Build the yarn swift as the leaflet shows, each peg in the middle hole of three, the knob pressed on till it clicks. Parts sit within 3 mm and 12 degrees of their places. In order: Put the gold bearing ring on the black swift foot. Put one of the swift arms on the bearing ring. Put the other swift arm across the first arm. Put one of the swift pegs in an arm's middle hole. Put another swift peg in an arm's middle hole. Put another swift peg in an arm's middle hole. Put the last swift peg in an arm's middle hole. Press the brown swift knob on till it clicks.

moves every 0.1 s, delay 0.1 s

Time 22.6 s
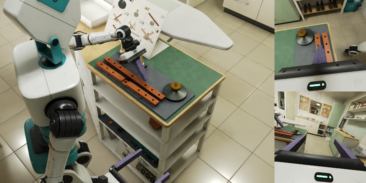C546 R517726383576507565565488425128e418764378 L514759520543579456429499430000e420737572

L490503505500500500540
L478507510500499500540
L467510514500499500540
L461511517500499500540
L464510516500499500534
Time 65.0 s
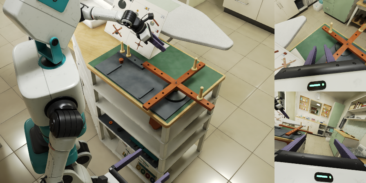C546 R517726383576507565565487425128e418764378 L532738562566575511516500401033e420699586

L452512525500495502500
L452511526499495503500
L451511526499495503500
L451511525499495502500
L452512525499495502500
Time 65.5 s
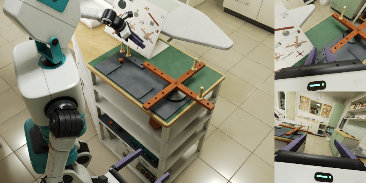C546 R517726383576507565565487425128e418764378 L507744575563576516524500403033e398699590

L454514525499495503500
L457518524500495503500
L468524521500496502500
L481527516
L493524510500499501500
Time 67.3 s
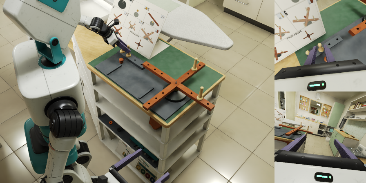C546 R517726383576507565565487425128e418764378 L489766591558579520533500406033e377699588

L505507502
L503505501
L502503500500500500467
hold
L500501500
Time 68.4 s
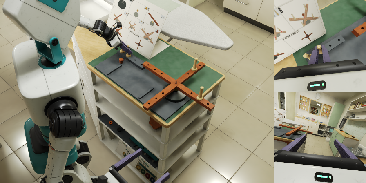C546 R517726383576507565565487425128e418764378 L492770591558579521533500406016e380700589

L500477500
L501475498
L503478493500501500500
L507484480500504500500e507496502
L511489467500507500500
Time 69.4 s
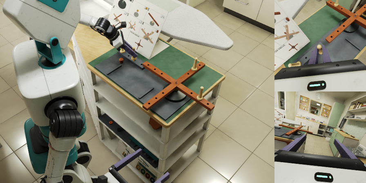C546 R517726383576507565565487425128e418764378 L501755564561579509514500401016e390700590

L516496449500511500500
L516495450500510500500
L515496450499510500500
L515496449499511499500
L516496449500511499500
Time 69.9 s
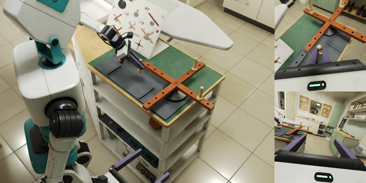C546 R517726383576507565565487425128e418764378 L510753536561579496494500400016e410703588

L516496450500510500500e540502486
L516495450500510500500e540500483
L515495450500511500500e539499480
L514496452499510500500e535499480
L512497458499509499500
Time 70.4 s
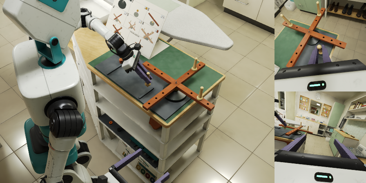C546 R517726383576507565565487425128e418764378 L519750507559579484474500403016e433704579

L510497466500507499500
L507497476500505500500
L505498484500504500500
L503499490
L501499494499501500500
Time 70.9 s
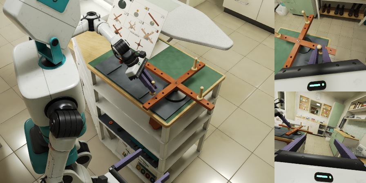C546 R517726383576507565565487425128e418764378 L523749492557579478464500407016e445704571

hold
hold
hold
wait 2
L507501498
L513501496
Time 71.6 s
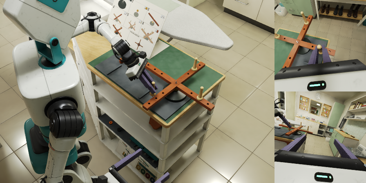C546 R517726383576507565565487425128e418764378 L524749492557579477463499407016e445704570

L512501496
L507500498
L503501500
L501503500
L500505500
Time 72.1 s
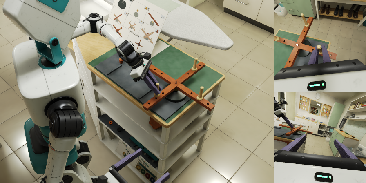C546 R517726383576507565565487425128e418764378 L528750490557579477463499407016e448704568

L500506500
L499505500
hold
L501502501
L501502501
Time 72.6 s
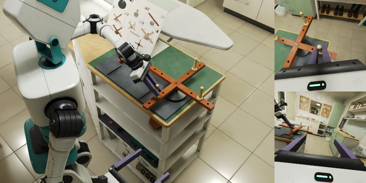C546 R517726383576507565565487425128e418764378 L528752490557579477463499407016e448706568

L501504501
L501506500
L501506500
L501506500
L501504500
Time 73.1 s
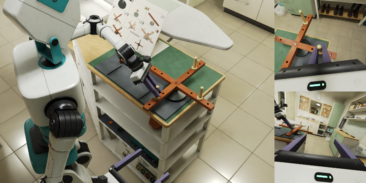C546 R517726383576507565565487425128e418764378 L528754490557579477463499407016e448707568

hold
hold
L501500501501500500523
hold
hold
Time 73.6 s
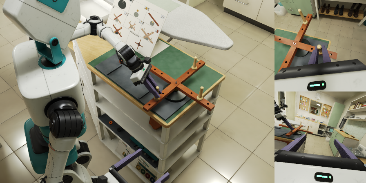C546 R517726383576507565565487425128e418764378 L528755490557579477463499407016e448707567

hold
hold
hold
hold
hold
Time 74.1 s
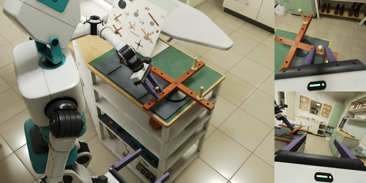C546 R517726383576507565565487425128e418764378 L529755490557579477463500407039e448707567

hold
hold
hold
hold
hold
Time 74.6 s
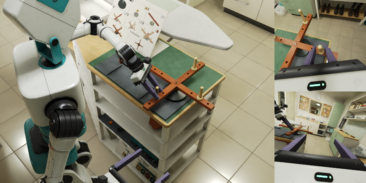C546 R517726383576507565565487425128e418764378 L529755490557579477463500407039e448707567

hold
L494489502
L488478505
L485474506e492483511
L484473507
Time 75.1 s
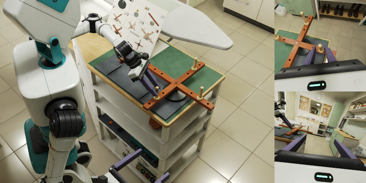C546 R517726383576507565565487425128e418764378 L525749491557579477463500407039e447705569

L483473510500499500500
L482476515500498500500
L481481524500496500500
L480487532500494501500
L480493539500493501500
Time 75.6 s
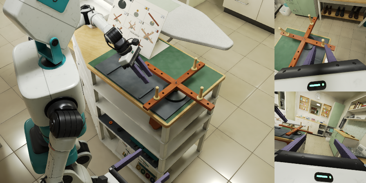C546 R517726383576507565565488425128e418764378 L515736501559578480468500405039e439697576

L480499543500492500500
L480505547500490500500
L481507550500489500500e453500517
L481508551500489501500e453498513
L480508551501490501500e453499509
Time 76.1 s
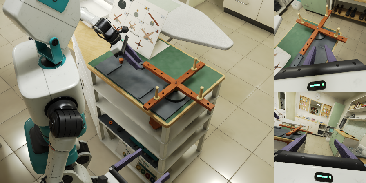C546 R517725383576507565565487425128e418764378 L504737527561578491486499401039e415697587

L480509550501490500500e452499506
L480509550500489500500e451498503
L479508550500489501500
L478508551500489501500
L478509551500489500500
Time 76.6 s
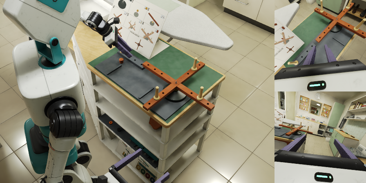C546 R517725383576507565565487425128e418764378 L492742555561579503506500400039e388696590

L477509550500489500500
L477509549501489500500
L477509549501489500500
L478513549500489500500
L481517547500490501500
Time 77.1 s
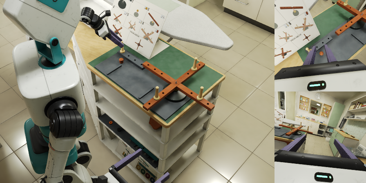C546 R517726383576507565565487425128e418764378 L479747583560579516527500404039e366693585

L488522537500492501500
L496525526500494500500
L501522515
L503516507
L502510502
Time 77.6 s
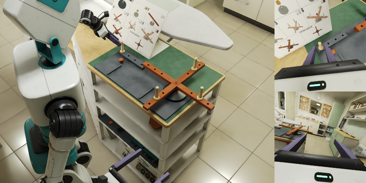C546 R517726383576507565565487425128e418764378 L475759599557579522537499407039e363692583

L501505500
L501502500
hold
hold
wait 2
L506507502
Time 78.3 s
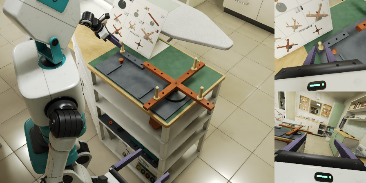C546 R517726383576507565565487425128e418764378 L476761599557579523537500407039e363693584

L511514505
L512516505
L510514504
L508510503
L506507502
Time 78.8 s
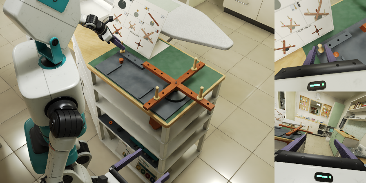C546 R517726383576507565565487425128e418764378 L481767601557579522537500407039e369695586

L503504502
L501502501500500500461
L501501500
L500501500
L500501500
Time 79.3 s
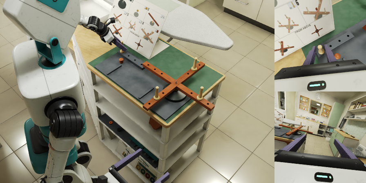C546 R517726383576507565565487425128e418764378 L482770602557579522537500407033e371697587

hold
hold
L500488500
L500476499
L502473496
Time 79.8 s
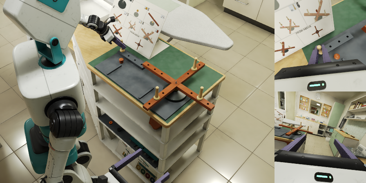C546 R517726383576507565565487425128e418764378 L482766602557579523537500407015e371696586

L506477492500502500500
L515481481500504500500
L523485469500507500500
L528487461501508500500e527504508
L531488457500509500500e532502507
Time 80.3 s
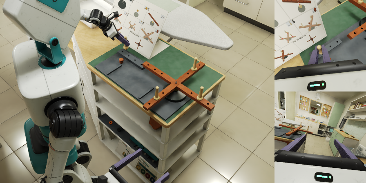C546 R517726383576507565565487425128e418764378 L490755591559579518530500404015e375697588

L532489457500509499500e535504505
L531491456500510500500
L531490455500510500500
L532488455499510499500
L532489456499509499500
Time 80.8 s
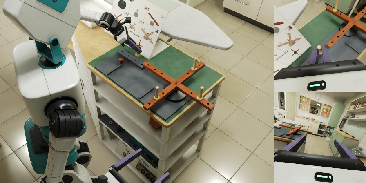C546 R517726383576507565565487425128e418764378 L508749566561579507512500401015e395699590

L531490457500509500500
L527494462500508500500e539497492
L521500469500507500500e530498492
L513506481500505499500
L507511491
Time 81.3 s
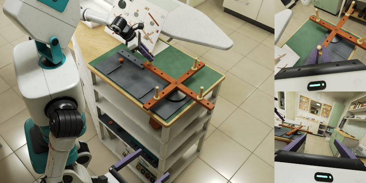C546 R517725383576507565565487425128e418764378 L523746545561579498496500400015e417699587

L502510496
L500506499
L500502500
hold
hold
hold
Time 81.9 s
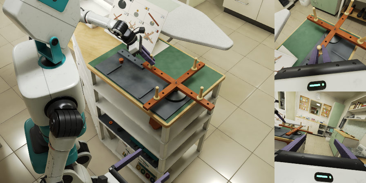C546 R517726383576507565565487425128e418764378 L524750544562579497496500400015e419702586

hold
L508500500
L516500500
L515499500
L509499500500500500500
L503501500
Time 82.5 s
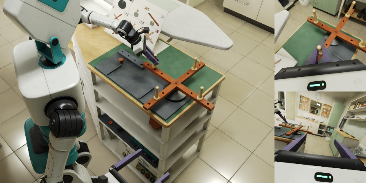C546 R517726383576507565565487425128e418764378 L529750544562579497496500400015e423702584

L501503500
L500505500
L500506500
L499505500
L499503500
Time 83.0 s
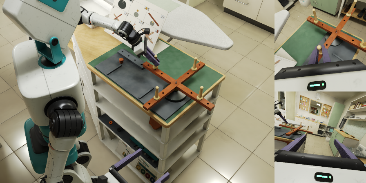C546 R517726383576507565565487425128e418764378 L530752544562579497496500400015e423703584

L500502500
L501502499
L501504499
L500506500
L500506500
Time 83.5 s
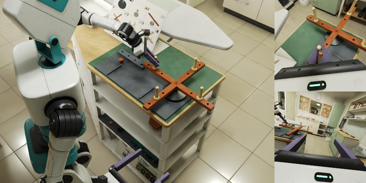C546 R517726383576507565565487425128e418764378 L530754544561579497496500400015e423703584

L500506500
hold
hold
hold
L500500500500500500524
hold
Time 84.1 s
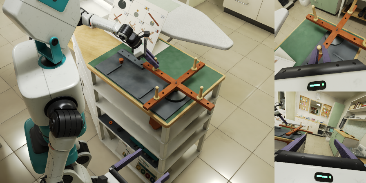C546 R517726383576507565565487425128e418764378 L530755544562579497496500400015e423704584

hold
hold
hold
hold
hold
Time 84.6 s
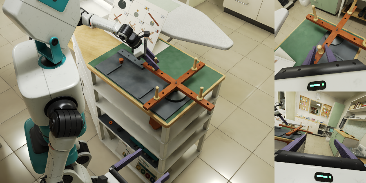C546 R517726383576507565565487425128e418764378 L530755544562579497496500400039e423704584

hold
L494491500
L488480500
L484475501
L482476503
L476484509500497501500
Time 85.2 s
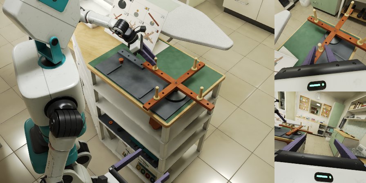C546 R517726383576507565565487425128e418764378 L524747544562579497496500400039e420702586

L470493515500494500500
L466504520500493500500
L464512524500492501500
L464518526500490501500
L464521527500490500500
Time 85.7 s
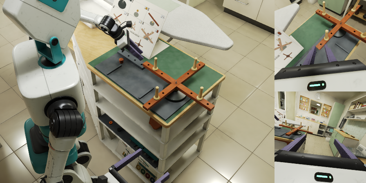C546 R517726383576507565565487425128e418764378 L506747555561579505509500400039e403700590

L464523527500490500500
L463524528500489500500
L463524528500489501500
L464523527500490501500
L469520523500492500500
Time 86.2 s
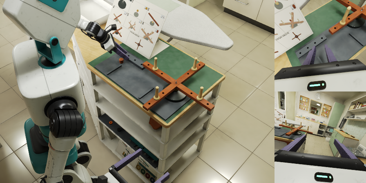C546 R517726383576507565565487425128e418764378 L485760570559579518529500404039e379698588

L475516518500493500500
L482512513500495501500
L488508509500497501500
L493505506500498500500
L496503504500498500500
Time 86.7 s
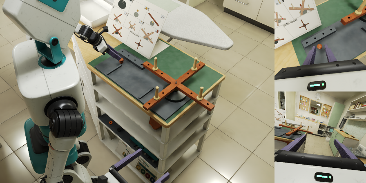C546 R517726383576507565565487425128e418764378 L474767578557579523538500408039e367694585

hold
hold
hold
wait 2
L506508502
L511516505
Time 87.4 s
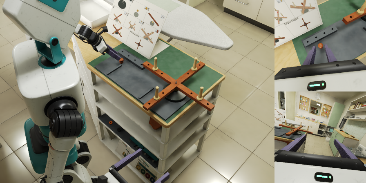C546 R517726383576507565565487425128e418764378 L474768579557579524539500408039e367694585

L512518506
L511516505
L508512503
L506508502
L504505502
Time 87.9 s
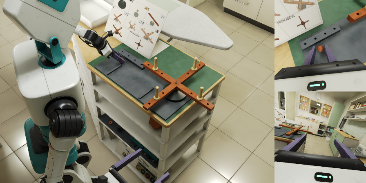C546 R517726383576507565565487425128e418764378 L480777581557579524539500408039e374699587

L502503501
hold
hold
hold
L500500500500500500461
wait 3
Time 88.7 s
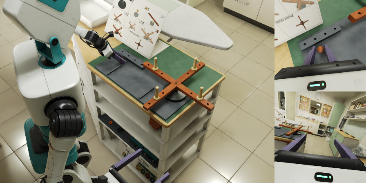C546 R517726383576507565565487425128e418764378 L481778582557579524539500408039e375700587

hold
hold
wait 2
L500487500
L500474500
L501468499
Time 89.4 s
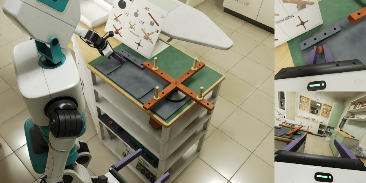C546 R517726383576507565565487425128e418764378 L481775582557579524539500408026e374699587

L502465499500501500500
L503463497
L505462495500502500500
L508462493500502500500
L511462490500503500500
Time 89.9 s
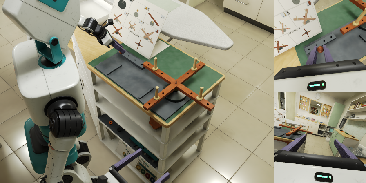C546 R517726383576507565565487425128e418764378 L482755580557579523537500407026e372695587

L515464486500505500500
Re500501500 L520467481500506500500e526497506
L526472476500508500500
L531478471500510500500
L535489467500510500500
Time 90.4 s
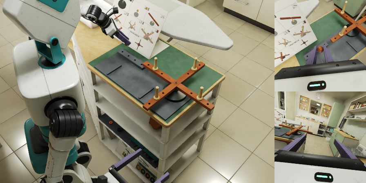C546 R517726383576507565565488425128e418764378 L492736571559579517527500404026e384695589

L538495465500511499500
L538498464500512499500
L538500464500512499500e543500494
L538501464500512500500e543499491
L538500463500512499500e541499489
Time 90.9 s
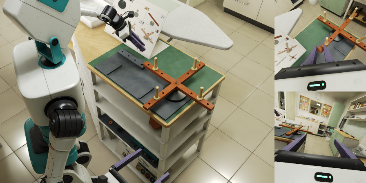C546 R517726383576507565565487425128e418764378 L513733552561579504506500400026e409696589

L537500463500512499500e540502486
L537501464500512499500e540502483
L537505464499512499500
L536510465500511499500
L532519468500510499500
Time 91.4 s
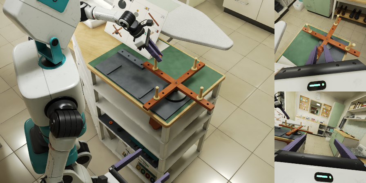C546 R517726383576507565565488425128e418764378 L534734531560579489482500402026e433696580

L527527473500509499500
L518530483500506499500
L510530492500503500500
L504524497
L501517499
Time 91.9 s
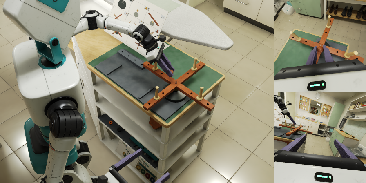C546 R517726383576507565565487425128e418764378 L547748519558579481469500405026e444703571

L499510500
L499505501
L500503501
hold
hold
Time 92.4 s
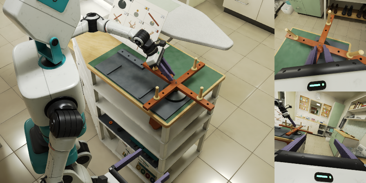C546 R517726383576507565565487425128e418764378 L547753518558579481469500405026e444706571

hold
hold
L508500498
L516500496
L518501496
L515502497
